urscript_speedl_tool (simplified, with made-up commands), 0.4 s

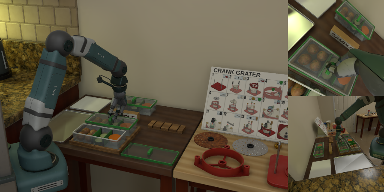R -139 726 1519, -28 82 -50, 41 57 71, 0, tips 45 52 114, 21 48 120, 5 40 64. Base. Camera 797, 0 38 93, 100 1 0

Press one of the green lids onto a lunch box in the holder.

speedl(in_tool([0.000, 0.000, 0.000, 0.00, 0.00, 0.00]), a=5)
rq_move(255)
set_thumb([0.007, 0.023, -0.011])
set_index([-0.002, 0.003, -0.001])
set_middle([0.000, 0.000, 0.000])
set_base([0.000, 0.000, 0.000])
